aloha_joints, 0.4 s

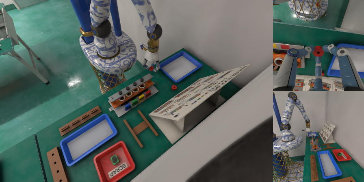R joints -20 18 13 136 -9 27 -27, 324 167 62, 0 0 -100, 38 92 0, 25, tips 0 -20 146, 18 10 146, -18 10 146. Torso joints 519. Base. Camera 746 -204 678, -46 26 -85, 57 82 -5
[-0.354, 0.318, 0.228, 2.376, -0.156, 0.463, -0.468, 0.18, 0.000, -0.020, 0.146, 0.018, 0.010, 0.146, -0.018, 0.010, 0.146, 0.519, 0.000, 0.000, 0.000]

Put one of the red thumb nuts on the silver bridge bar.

[-0.192, 0.134, 0.327, 2.301, -0.054, 0.721, -0.976, 0.08, 0.000, -0.010, 0.142, 0.006, 0.003, 0.140, -0.005, 0.003, 0.140, 0.519, 0.000, 0.000, 0.000]
